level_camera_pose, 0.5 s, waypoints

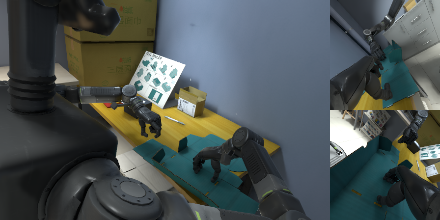R 201 531 587, 1 100 0, -76 1 65, 52, tips 15 13 124, 21 80 126, 4 80 125, -12 81 122, -28 83 109. L -7 494 739, 30 92 -26, -69 39 61, 28, tips 16 -17 107, 16 -77 108, 6 -43 74, -10 -40 66, -21 -39 60. Base. Camera 549, 4 43 90, 100 -10 0
R550633397501600500424501565052t500500500i500500500m500500500r500500500l500500500 L498623435530592474431539561028t500500500i500500500m500500500r500500500l500500500 B500500500

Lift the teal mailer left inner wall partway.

R550636396503600498424503565056i502507500m500501501l500501500 L483637430542583463438556555028r500499500l501501500
